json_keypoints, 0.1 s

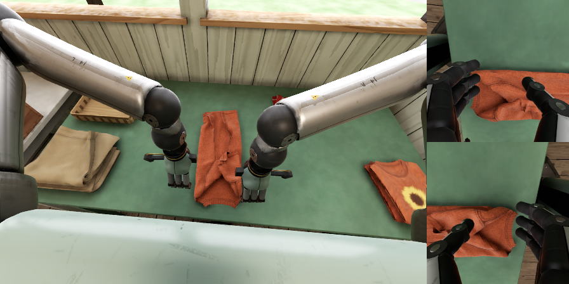R 306 -99 108, -1 0 -100, -100 -7 1, 64, tips 0 -46 146, 23 35 147, 0 35 147, -23 35 147. L 333 125 112, 0 1 -100, 100 1 0, 64, tips 0 47 146, 23 -35 147, 0 -35 147, -23 -36 147. Base. Head 5 57. Camera 124 6 653, 54 4 -84, 8 -100 0
{"right": {"points": [308.1, -98.6, 227.5, 348.4, -95.7, 106.9, 264.4, -102.0, 108.1], "thumb": [0.0, -46.5, 145.6], "index": [23.0, 35.2, 146.8], "middle": [0.0, 35.4, 146.8], "ring": [-23.0, 35.1, 146.9]}, "left": {"points": [333.3, 124.3, 232.4, 374.6, 125.4, 112.2, 290.8, 124.4, 112.6], "thumb": [0.0, 46.8, 145.6], "index": [23.0, -35.3, 147.1], "middle": [0.0, -34.7, 146.8], "ring": [-23.0, -35.9, 147.1]}, "base": [0.0, 0.0, 0.000], "head": [0.079, 1.000]}

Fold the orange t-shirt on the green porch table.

{"right": {"points": [309.8, -94.6, 224.9, 344.7, -92.5, 104.4, 271.5, -96.9, 105.4], "thumb": [0.0, -36.5, 145.6], "index": [23.0, 32.9, 146.8], "middle": [0.0, 33.4, 146.8], "ring": [-23.0, 32.8, 146.9]}, "left": {"points": [329.0, 114.1, 227.7, 365.0, 115.0, 107.6, 292.1, 114.1, 107.9], "thumb": [0.0, 36.8, 145.6], "index": [23.0, -32.5, 147.1], "middle": [0.0, -32.7, 146.8], "ring": [-23.0, -33.1, 147.1]}, "head": [0.078, 0.998]}
